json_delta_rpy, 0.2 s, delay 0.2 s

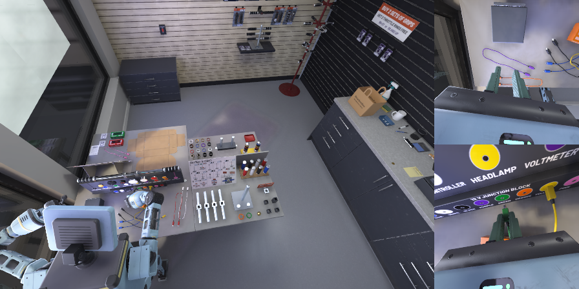R 577 -54 56, 60 1 -80, 0 -100 -1, 12. L 411 317 246, 8 -2 -100, -19 -98 0, 26. Base. Camera -70 -601 1642, 56 -11 -82, -15 -99 3

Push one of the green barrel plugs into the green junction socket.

{"right": {"position": {"x": 0.0, "y": -0.3, "z": 0.1}, "grip": 0.00}}
